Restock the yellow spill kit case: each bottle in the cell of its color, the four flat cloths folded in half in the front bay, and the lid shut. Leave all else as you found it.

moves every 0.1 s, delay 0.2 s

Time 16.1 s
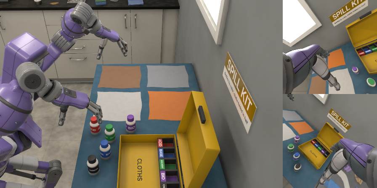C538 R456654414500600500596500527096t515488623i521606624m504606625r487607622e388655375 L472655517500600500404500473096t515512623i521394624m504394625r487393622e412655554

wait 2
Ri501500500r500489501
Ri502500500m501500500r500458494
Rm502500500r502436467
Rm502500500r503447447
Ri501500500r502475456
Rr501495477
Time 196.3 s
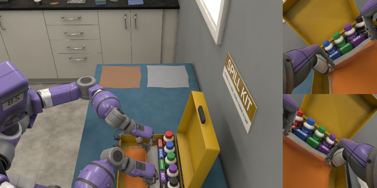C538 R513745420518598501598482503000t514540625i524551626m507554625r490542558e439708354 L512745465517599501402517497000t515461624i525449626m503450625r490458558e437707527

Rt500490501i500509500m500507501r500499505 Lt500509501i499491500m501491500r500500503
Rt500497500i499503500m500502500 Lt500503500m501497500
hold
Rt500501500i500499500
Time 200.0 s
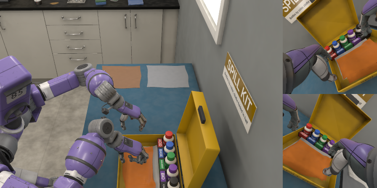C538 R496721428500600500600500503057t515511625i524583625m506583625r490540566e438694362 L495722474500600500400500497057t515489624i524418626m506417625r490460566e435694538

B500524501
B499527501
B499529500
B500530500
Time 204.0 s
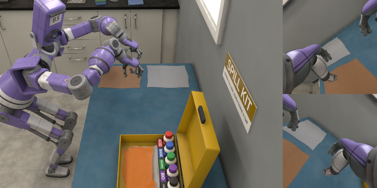C538 R491721578500600500600500504057t515511625i524583625m506583625r490540566e433694512 L489721624500600500400500496057t515489624i524418626m506417625r490460566e429694688

B500523500
B500522500
B500519500
B500517500
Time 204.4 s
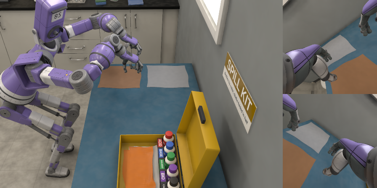C538 R490721589500600500600500503057t515511625i524583625m506583625r490540566e433694523 L489721634501600500400501496057t515489624i524418626m506417625r490460566e429694698

B500515500
B499513500
B499511500
B500510500
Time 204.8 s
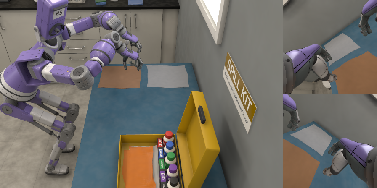C538 R490721596500600500600500504057t515511625i524583625m506583625r490540566e433694530 L489721642501600500400500496057t515489624i524418626m506417625r490460566e428694705

B500508500
B500505500
B500502500
hold
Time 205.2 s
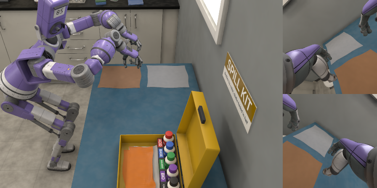C538 R490721600500600500600500504057t515511625i524583625m506583625r490540566e432694534 L488722646500600500400500496057t515489624i524418626m506417625r490460566e428694709

hold
hold
hold
R496503500t500501500 L497503500t500497500i500503500m500503500
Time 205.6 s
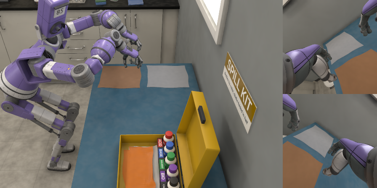C538 R490721601500600500600500504057t515511625i524583625m506583625r490540566e432694535 L488722646500600500400500496057t515489624i524418626m506417625r490460566e428694710

R493507500t500507499i500497500m500497499 L493507500t500493500i500502500
R488511501t500503500m500498500 L489511501t500497500m500502500
R485513501t500506500m500497500 L486514501t500494500i500503500m500502500
R481517501t501512498i499493499m500493499r500500498 L483517501t500501500i500501500m500501500
R479519501500501500500t500499500i500499500m500499500r500500501 L481518502500501500500
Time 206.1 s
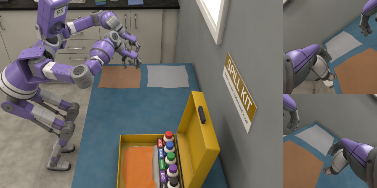C538 R487724601500600500600500504051t515515624i524581625m506581625r490540566e432695533 L486724646501600500400501496050t515485624i523420626m506420625r490460566e427695711

R479519502r500500501 L480519502
R479519502 L480520502
R478520502 L480520501
R478520501e496506494 L480519501
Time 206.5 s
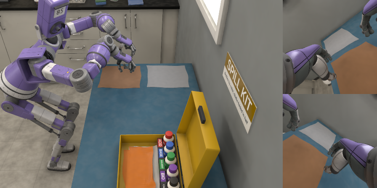C538 R479731601501600500600499503046t515518624i524578625m506578625r490540566e430699530 L478731647501600500400501497049t515485624i523421626m506421625r490460566e425699715

R479519501 L481519501
R480519501500500500500 L481520501
R484521501 L485521501500501500500
R488523501500501500500 L489522501
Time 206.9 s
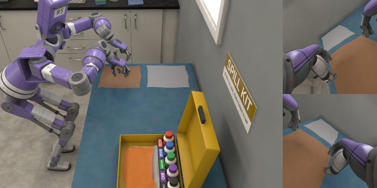C538 R470739602501600500600499503050t515515624i524579625m506579625r490540566e429702528 L470739647501600500400501497049t515485624i524421626m506421625r490460566e423703719

R493524501 L494523501
R497522500 L498522500
R499518500 L500518500
R500513500 L500512500
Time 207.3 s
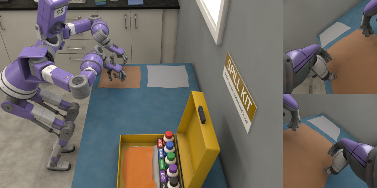C538 R465748602501600500600499502050t515515624i524579625m506579625r490540566e428707527 L465748648501600500400501498049t515485624i524421626m506421625r490460566e421707721

R500507500 L500507500
hold
hold
hold
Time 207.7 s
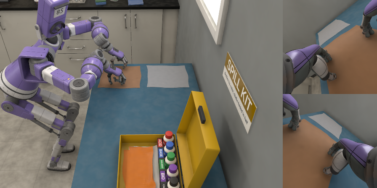C538 R465754602501600500600499502050t515515624i524579625m506579625r490540566e428710527 L465754648501600500400501498049t515485624i524421626m506421625r490460566e420710721

R500501500
R500502500 L500501500
R500502500 L500502500
R500502500 L500503500
R500503500 L500502500
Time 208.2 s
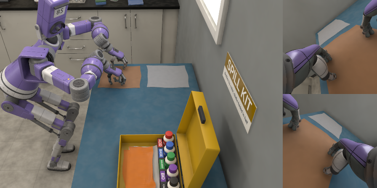C538 R465754602501600500600499502050t515515624i524579625m506579625r490540566e428710526 L465754648501600500400501498049t515485624i524421626m506421625r490460566e420710721

R500503500 L500503500
R500503500
L500502500
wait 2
R500502500t500505500i500495500m500495500 Lt500495500i500505500m500505500
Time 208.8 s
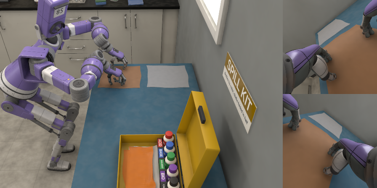C538 R465754602501600500600499502050t515515624i524579625m506579625r490540566e428711526 L465754648501600500400501498049t515485624i523421626m506421625r490460566e420711721

hold
Ri500495500 Li500506500
Rt500505500i500495500m500495500 Li500506500m500505500
Rt500505500i500495500m500495500 Lt500495500i500506500m500505500
Ri500495500 Li500507499m500505500
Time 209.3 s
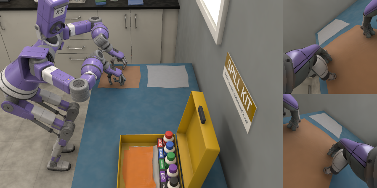C538 R465754602501600500600499502045t515515624i524574625m506575625r490540566e428711526 L465754648501600500400501498044t515484625i524424626m506425625r490460566e420711721

Rt500506500i500495500m500495500 L500503500t500495500i500508499m500505500
Rt500501500i500495500m500495500 Lt500494500i500507499m500505500
Ri500495500m500495500 Li500505500m500505500
Ri500495500m500495500 L501502500t501493500i500504500m500505500
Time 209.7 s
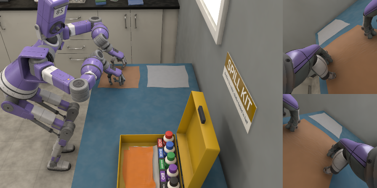C538 R465754602500600500600500502039t515516625i524568625m506571625r490540566e428711526 L465754648501600499400501498035t514482625i524432625m506431625r490460566e420711721

Ri500495500m500495500 Lt501498499i500504500m500505500
Ri500495500m500494500 Li500505500m500505500
Ri500495500m500499500 Li500504500m500505500
Ri500495500 Li500505500m500505500
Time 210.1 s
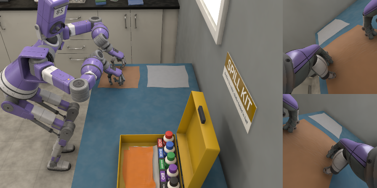C538 R465754602501600500600499502035t515515625i524562625m507568626r490540566e428711527 L465754648501600500400501498030t514482625i524437625m506437625r490460566e421711721

Ri500495500 Lt500499500i500505500m500505500
R499502500i500494500 Li500505500m500501499
Ri500494500 Li500505500
Ri500494500 Li500505500
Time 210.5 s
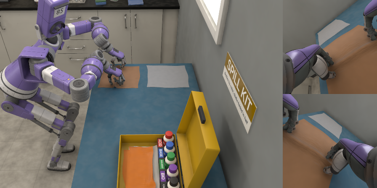C538 R465754602501600500600499502032t515516625i524556626m507568626r490540566e428711526 L466754648502600500400502498023t515480624i524443625m506440626r490460566e421711721

Ri499493499 Li500506499
Rt501508499i499496498m500497499 L499503500i500507499
R499503500t501517497i498494497m499492497r500500498 Lt500493500i499504499m500501500
Rt502524495i498493497m499488496r500500497 L499502500t501485497i498506497m500505498r500500498
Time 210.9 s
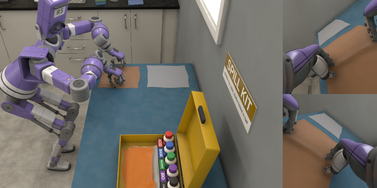C538 R465754602501600500600499502028t515516625i524550626m507568626r490540566e428711526 L466754648501600499400501498021t515480624i524447626m506440625r490460566e420711721

Rt502525494i498494497m499488496 Lt502477495i497509496m500509497r500500497
Rt502519495i498495498m500492498r500500497 Lt502477494i497509496m499510496
Rt502517495i498494497m500495499r500500497 Lr500500497
Rt502517495 L500501501t501490497i498506498m499507498r500500497
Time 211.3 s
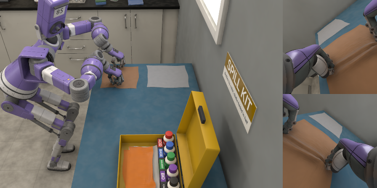C538 R465755602500600500600500502006t515529623i522543623m506556622r490540564e427711526 L465755648501600500400501498000t516464621i522455623m506446623r490459564e420711721

Rt501517495m500497500r500500497 L500502501t502490497i498508498
Rt501517495m500497500 Lt502489497m500507498r500500497
R501502500t501517495r500501497 Lt502488496i498509496m500508497
Rt501517495m500497500r500501497 L500503501t502487496m500509497r500499497
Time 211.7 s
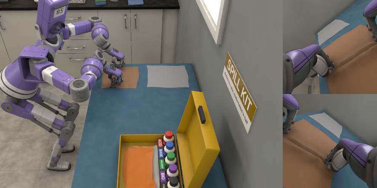C538 R465755602501600500600499502002t516532623i522545624m506552621r490540560e427711526 L465754647501600500400501498000t515462622i522454624m505448623r490459560e420711721

Rt501518495
Rr500501498 Lt502486495m500509496r500499498
Rt501518494m500497499 L499503500t502485495m500509496r500499498
Rr500502499
R501502500 Lr499499499
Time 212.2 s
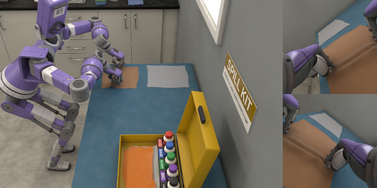C538 R465755602500600500600499502000t516533623i522546624m506550622r490542557e427711526 L466754648502600500400502498000t515463622i522456623m506449624r490458557e420711721

R501501500t502518494 L499503499m498510496
Lt502484494
hold
Lm499510495
hold
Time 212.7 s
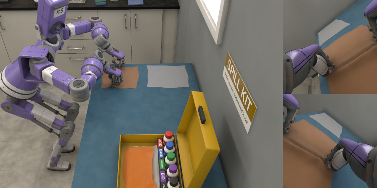C538 R465755602500600500600500502000t516533623i523546624m506550622r490543556e427711526 L466754648502600500400502498000t515463623i522456623m506449625r489457556e420711721

hold
R501500500 L499502500
R501498500 L498500500
R501495501t501518494 L498497500
R501493501 L499494500500500501500
R500491500 L500492500
R500490500 L500492500
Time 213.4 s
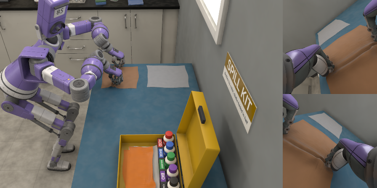C538 R465754602501600500600499502000t516534623i523547625m506549622r490543556e428711527 L465754648501600500400501498000t515463623i522456623m506450625r489457556e420710721

R501490500 L500492500
R501492501 L500492500
R500494501 L500493500
R500496500499499499500 L500495500501500501500
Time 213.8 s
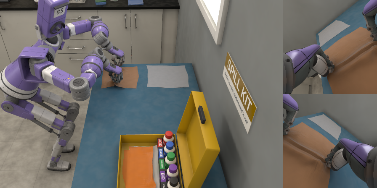C538 R465750602501600500600499502000t515535623i523547625m506549622r490543556e428709527 L465750648501600500400501498000t514463623i522456623m506450625r489457556e421709721

R500497500m500497498
R500499500500500500500
R500500500
hold
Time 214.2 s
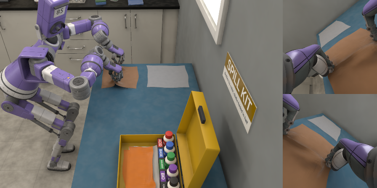C538 R465748603502600499600498502000t515535623i523547625m506549622r490543556e428708527 L465748648500600501400500498000t514463623i522456623m506450625r489457556e421708720

hold
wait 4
R500496500 L500496500
R500492500 L500492500
R500487500 L500486500
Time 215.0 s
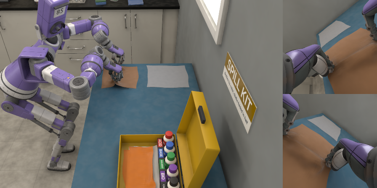C538 R465748603501600500600499502000t515535623i523547625m506549622r490543556e428708527 L465748648500600501400500498000t514463623i522456623m506450625r489457556e421708720

R500483500 L500483500
R500479500 L500479500
R500477500 L500477499
R501476501e502485504 L500476499
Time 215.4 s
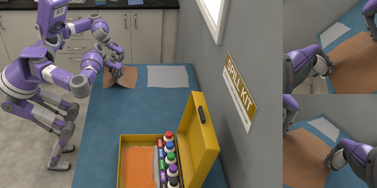C538 R465742602501600500600499502000t515535623i523547625m506549622r490543556e428706527 L465742648500600501400500498000t514463623i522456623m506450625r489457556e421705720

R501477501e501484502 L499477500
R500477500 L499477500
R500476500 L500476500
R500477500500500501500 L500477500
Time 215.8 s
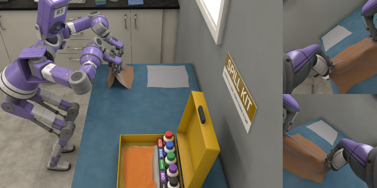C538 R466732603501600500600499502000t515535623i523547625m506549622r490543556e429700528 L465733648500600500400500498000t514463623i522456623m506450625r489457556e422701719

R501476500 L500476500499500499500
R500477500 L500477500
R500476500 L500476500
R500477500 L500477500
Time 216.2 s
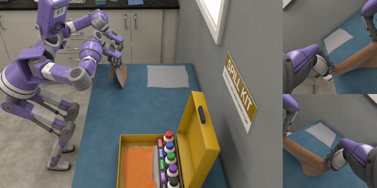C538 R466723603500600500600500502000t515535623i523547625m506549622r490543556e429695529 L465723647500600500400500498000t514463623i522456623m506450625r489457556e422696718

R500476500 L500476500
R500476501e499484505 L500476500
R500477500e497480504 L500477500
R500479500e494477501 L500479500
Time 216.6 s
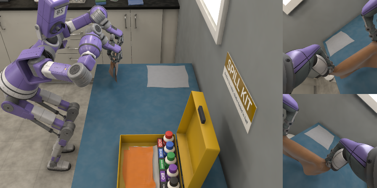C538 R465713603500600500600500502000t515535623i523547625m506549622r490543556e430691531 L465713647500600500400500498000t514463623i522456623m506450625r489457556e423691717

R501481500 L500481500e497482496
R501485500 L499485500e495483499
R500489500 L500489500e496487499
L500494500e498493499
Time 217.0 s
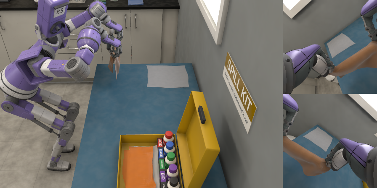C538 R466705603500600500600500502000t515535623i523547625m506549622r490543556e428683532 L465705647500600500400500498000t514463623i522456623m506450625r489457556e422686715

Le499497500
hold
hold
hold
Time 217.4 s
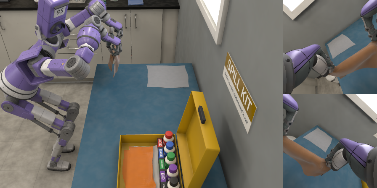C538 R466703603500600500600500502000t515535623i523547625m506549622r490543556e428681532 L464703647500600500400500498000t514463623i522456623m506450625r489457556e421682715

hold
hold
hold
hold
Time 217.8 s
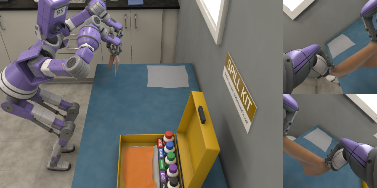C538 R466703603500600500600500502000t515535623i523547625m506549622r490543556e428682532 L465703647500600500400500498000t514463623i522456623m506450625r489457556e421682715

hold
hold
hold
hold
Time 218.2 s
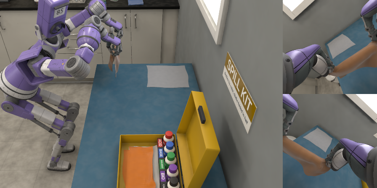C538 R466703603500600500600500502000t515535623i523547625m506549622r490543556e428682532 L465703647500600500400500498000t514463623i522456623m506450625r489457556e421682715

B500499500
B500497500
B500494500
B500492500
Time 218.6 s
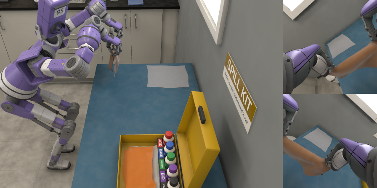C538 R466703603500600500600500502000t515535623i523547625m506549622r490543556e428682532 L465703647500600500400500498000t514463623i522456623m506450625r489457556e421682715

B500490500
B500488500
B500486500
B500484500
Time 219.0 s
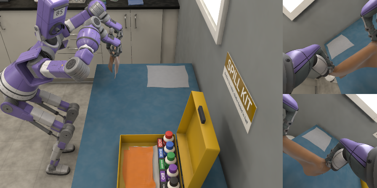C538 R466703599500600500600500502000t515535623i523547625m506549622r490543556e428682529 L465703644500600500400500498000t514463623i522456623m506450625r489457556e421682712

B501482500
B501480500
B500479500
B500477500
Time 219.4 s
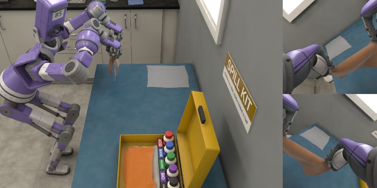C538 R466703592500600500600500502000t515535623i523547625m506549622r490543556e428682523 L465703637500600500400500498000t514463623i522456623m506450625r489457556e421682706

B500475500
B501473500
B501471500
B500470501
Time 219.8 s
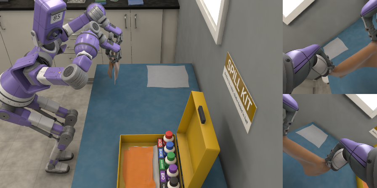C538 R466703583500600500600500502000t515535623i523547625m506549622r490543556e429682514 L465703627500600500400500498000t514463623i522456623m506450625r489457556e422682697

B500468501
B500467500
B501465500
B501464500
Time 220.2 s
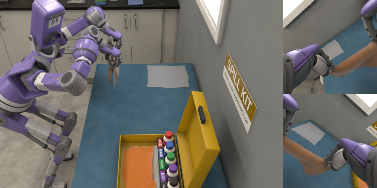C538 R467703570500600500600500502000t515535623i523547625m506549622r490543556e429682502 L466703615500600500400500498000t514463623i522456623m506450625r489457556e422682685

B501463500
B500462500
L500500499 B500461500
B500460500
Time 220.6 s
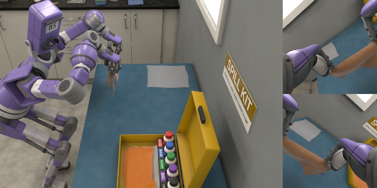C538 R468703555500600500600500502000t515535623i523547625m506549622r490543556e430682487 L466703600500600500400500498000t514463623i522456623m506450625r489457556e423682670

B501459500
B501459500
B501459500
B500458501
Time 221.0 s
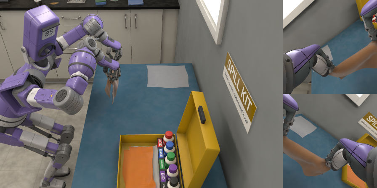C538 R468703539500600500600500502000t515535623i523547625m506549622r490543556e430682470 L467703583500600500400500498000t514463623i522456623m506450625r489457556e423682653

B500457501
B501457500
B501456500
B501456500
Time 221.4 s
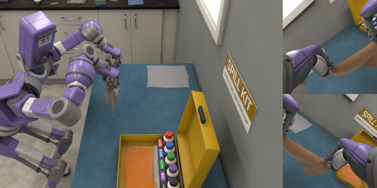C538 R469703522500600500600500502000t515535623i523547625m506549622r490543556e431682454 L468703566500600500400500498000t514463623i522456623m506450625r489457556e424682636

B500457500
B500457500
B501457500
B501457500
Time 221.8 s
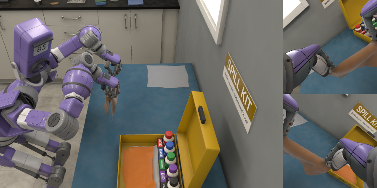C538 R470703504500600500600500502000t515535623i523547625m506549622r490543556e432682436 L468703548500600500400500498000t514463623i522456623m506450625r489457556e425682619

B501457500
B500458501
B500459501
B500460500
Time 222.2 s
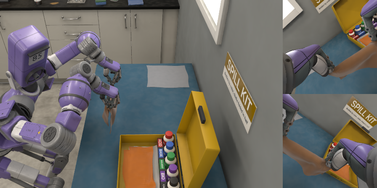C538 R470703486500600500600500502000t515535623i523547625m506549622r490543556e433682418 L469703531500600500400500498000t514463623i522456623m506450625r489457556e426682601

B501462500
B501462500
B501463500
B500464500
